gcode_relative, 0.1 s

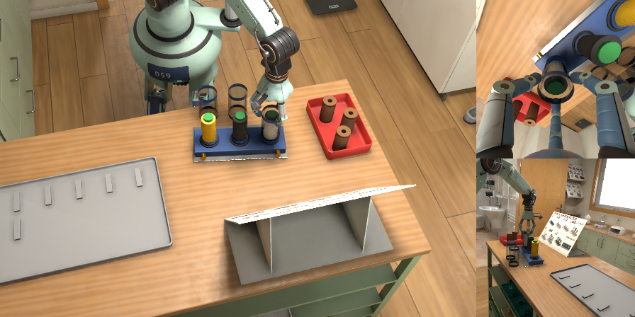R 378 375 150, 1 0 -100, -86 -51 -1, 53, tips 0 -34 148, 30 17 148, -30 18 148. Base. Camera 1308 360 1276, -56 -5 -83, -10 99 1

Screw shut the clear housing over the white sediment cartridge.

G91 G1 X0.0 Y0.0 Z0.0 A0.0 B0.0 C-12.4 S36.2
M100 (thumb) 0.0 9.2 -5.1
M100 (index) -11.1 -7.0 -7.9
M100 (middle) 11.0 -7.0 -8.8
